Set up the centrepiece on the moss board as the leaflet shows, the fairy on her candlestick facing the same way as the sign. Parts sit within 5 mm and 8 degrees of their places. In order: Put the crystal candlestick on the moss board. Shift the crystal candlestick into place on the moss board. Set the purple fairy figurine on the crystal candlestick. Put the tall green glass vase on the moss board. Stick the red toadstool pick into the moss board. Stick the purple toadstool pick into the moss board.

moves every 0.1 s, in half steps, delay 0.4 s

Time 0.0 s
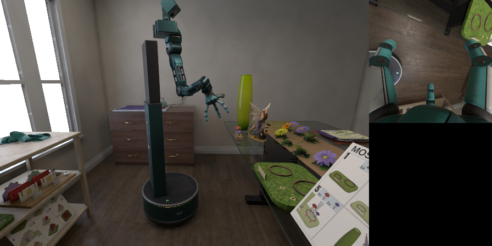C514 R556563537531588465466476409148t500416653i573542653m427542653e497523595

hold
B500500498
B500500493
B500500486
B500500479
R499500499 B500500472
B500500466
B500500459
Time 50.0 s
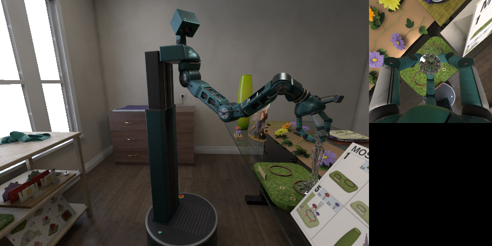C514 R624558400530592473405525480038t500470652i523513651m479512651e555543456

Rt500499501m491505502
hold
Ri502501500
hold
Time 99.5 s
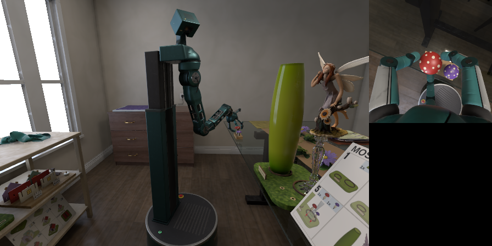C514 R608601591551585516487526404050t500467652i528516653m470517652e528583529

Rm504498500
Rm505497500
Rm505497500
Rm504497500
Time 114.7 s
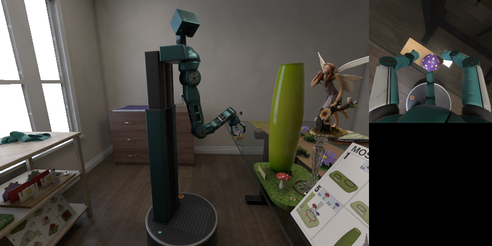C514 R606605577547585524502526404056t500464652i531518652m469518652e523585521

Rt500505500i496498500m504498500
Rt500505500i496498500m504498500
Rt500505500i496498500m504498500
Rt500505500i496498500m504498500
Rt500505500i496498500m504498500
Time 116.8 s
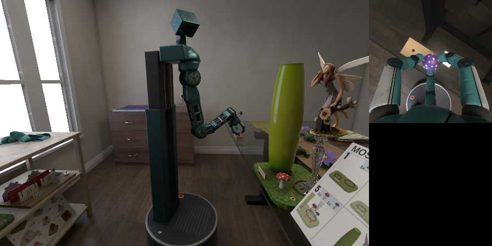C514 R606605577547585524502526404026t500476652i523513652m488507653e523585521

Rt500509496i488493495m510494494
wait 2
R500486500
R500470500
R501462493
R501464482500504500500
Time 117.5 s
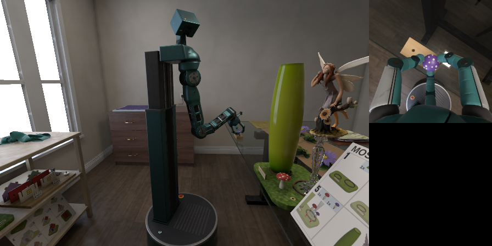C514 R606605577547585524502526404025t500476652i522513652m488507652e523585521

R500472458500508500500
R496480434500512500500
R491486410500516500500
R489488395500518500500i487492495m511494494
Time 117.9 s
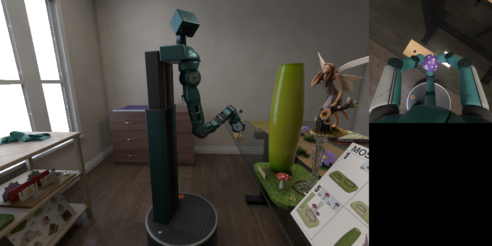C514 R606600576547585524502526404025t500476652i522513652m488507652e525585522

R487490391499520499500t500511496i486491494m513493493
R486492390497520500500t500512495i484490493m514492492
R481494391499520501500t500513495i483490492m515492491
R480494390499518501500m515492491
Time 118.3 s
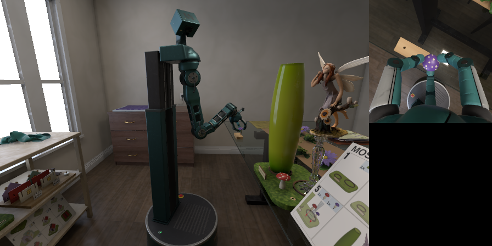C514 R605595561549585520493527404025t500476652i522513652m488507652e520586517

R479492391497518500500m515492491
R479492391497518500500
R477492390499520501500
R477492390499520501500
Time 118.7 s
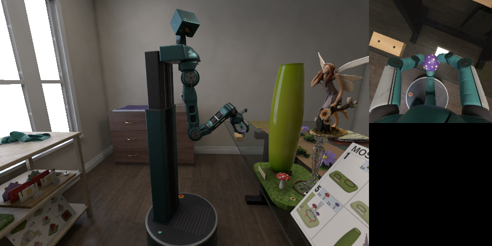C514 R602594538552585513480527406025t500477652i522513652m488507652e513587515

R477492393497518500500
R477492393497518500500
R477492390500518500500
R477492390500518500500
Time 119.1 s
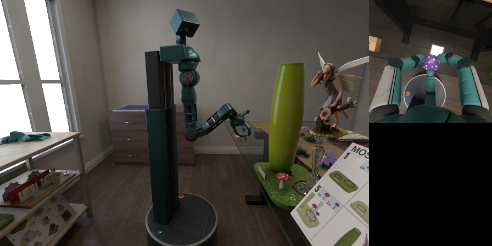C514 R597592515553585506468526409025t500477652i522513652m488507652e511587514

R477492390499518501500
R477490390499518501500
R477490390499518501500
R477490390499518501500
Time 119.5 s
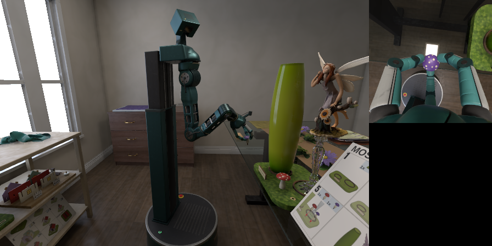C514 R593590493554584499457527414025t500477652i522513652m488507652e514586510

R480488390499518501500
R481488391499520501500
R483488390499520501500
R484490391499520501500t500511496i485491493m513493493
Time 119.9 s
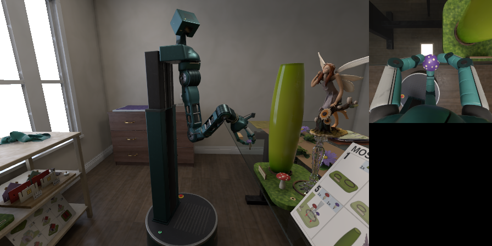C514 R588588470553584493447527420025t500477652i522513652m488507652e518585501

R489488390499520499500t500513495i483490492m515493492
R491488390499520499500m515493492
R494490390499520501500m515493492
R500492390499520501500
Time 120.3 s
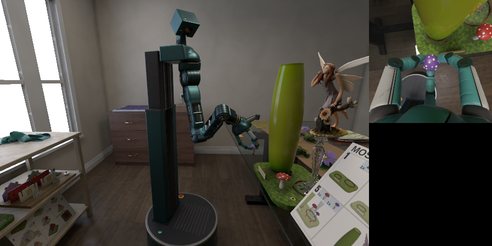C514 R584586447551585485436526427025t500477652i522513652m488507652e521581488

R508492390500522500500
R517496393500522500500m515493492
R530502397499522499500m515493492
R541512402499522499500m515493492
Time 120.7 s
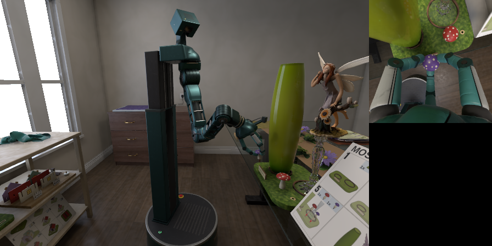C514 R582584423549585479427526437025t500477652i522513652m488507652e523575475

R552526417499522501500m515493491
R558540436499518501500m515493491
R549552462499512499500m515493491
R535556482499508499500m515493492
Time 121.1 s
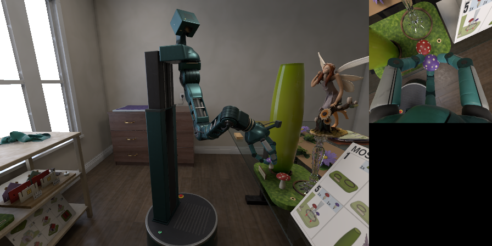C514 R586584401545585472418527449025t500477652i522513652m488507652e527567463

R520550494m515493492
R510538499m515493492
R503522500t500511495i485491493m512494493
Rt500509497i488493495m510496495
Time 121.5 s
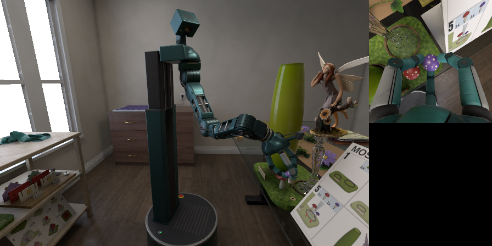C514 R596592389541585468413527459025t500477652i522513652m488507652e532562460

R501500501m510496495
Rm510496495
Rt500509496m510496495
Rm510496495
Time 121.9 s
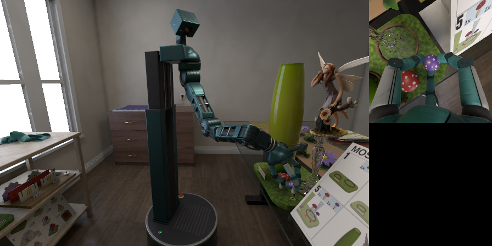C514 R598599388541585467412527460025t500477652i522513652m488507652e533562460

R500502500m510496495
R500504500503500503500m510496495
R501506501504500504500m510496495
R503506500503500506500m510496495
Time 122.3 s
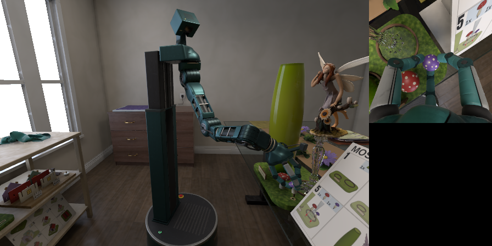C514 R598599388541585467412527460025t500476652i522513652m488507652e533562460

R503508500503500506500m510496495
R503508500m510496495
R501510501m510496495
R500512500m510496495
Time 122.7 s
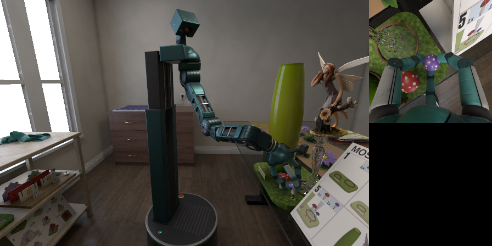C514 R598600388539586468412525460025t500476652i522513652m488507652e534561459

R499512501m510496495
R500512500m510496495
R500512500m510496495
R500512500m510496495
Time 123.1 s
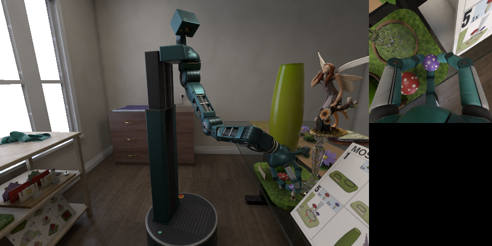C514 R599602388538587469411524460025t500476652i522513652m488507652e534561459

R500512500m510496495
R500512500m510497495
Rt500510496i487492494m511496495
Rt500511496i485491493m512495494
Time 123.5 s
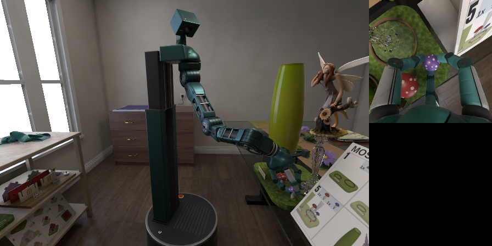C514 R599605388538587469411524460025t500476652i522513652m488507652e534561459

Rt500513495i483490492m514494493
Ri483489491m514494492
R501508501501500501500t500494500i502501500m496502500
Rt500495499i503502499
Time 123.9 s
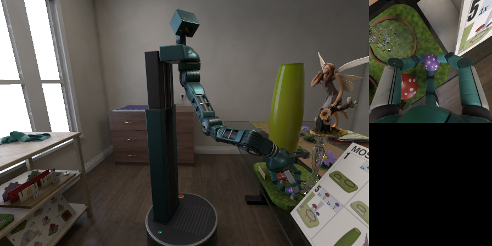C514 R599605388538587469412525460025t500476652i522513652m488507652e534561459

Rt500496498
Rt500495499i503502499m496502500
Rt500492500i505503500m496502499
Rt500493502i506504501
Ri506503501m496502499
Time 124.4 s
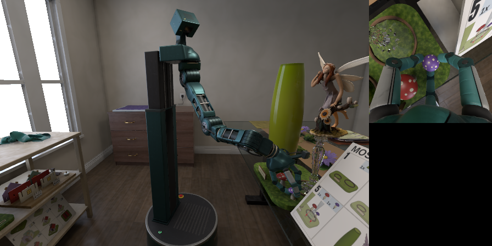C514 R599606388538587469411524460030t500473652i523513652m487508652e534561459

Rt500498501m495503501
Rm494503501
Rt500499500m494504501
Rm494503501
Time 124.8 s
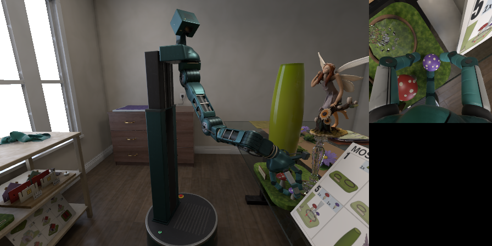C514 R599607388538587469411524460042t500466651i528516651m483510651e534561459

Rm494503500
Rm494503500
Rm495503500
R499496501t500498500i502501500m495503500
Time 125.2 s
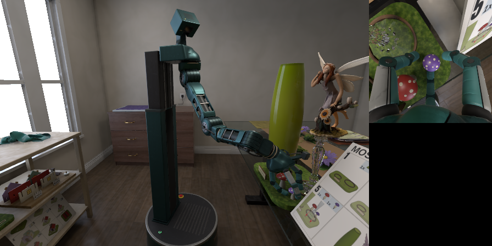C514 R599607388538588469411524460051t500464652i532518652m476514652e534561459

R490478507t500492500i507504500m491505500
R482460513500502500500t500487500i511507500m487507500
R467442516496508496500t500484500i515508500m485509500
R456434521492514492500t500485500i514508500m486508500
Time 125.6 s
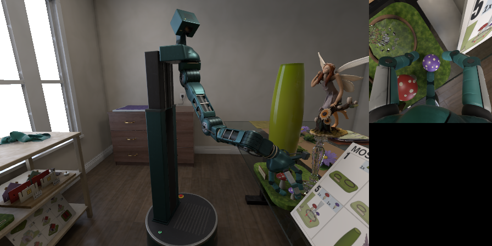C514 R599606388538587469411524460056t500463652i532518652m470517652e534561459

R445442538487520487500
R441452559486522486500
R441466574486524486500
R444474576484522487500
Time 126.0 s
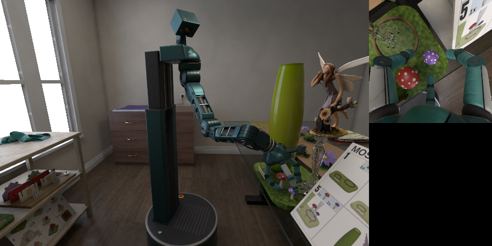C514 R594597391538586466410525463085t500449653i544525652m456525652e530567464

R452482571487518490500
R459486561489516492500
R466488545490514493500
R475490534494510494500
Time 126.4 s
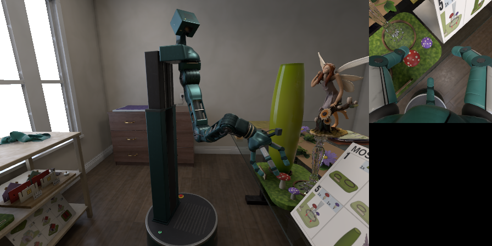C514 R583588401540579454408530473100t500442653i550529652m450529652e523577478

R486494517497506497500
hold
hold
hold
